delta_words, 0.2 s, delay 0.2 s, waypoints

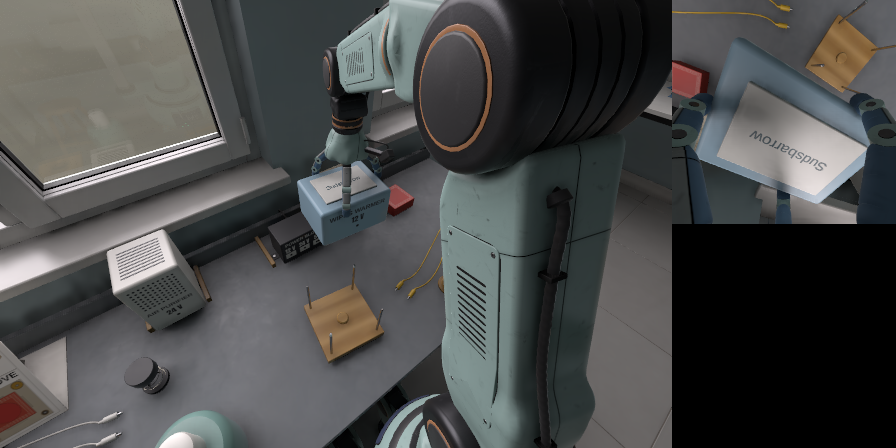R 25 418 504, 2 100 1, -88 2 -47, 142, tips 0 -87 142, 74 42 144, -76 43 142. Base. Camera 720, 0 74 68, 100 0 0

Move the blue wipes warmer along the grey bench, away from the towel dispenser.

R left 67 up 7 away 36 ccw 6 tipleft 1t500535507i449474505m553471506 B500500500
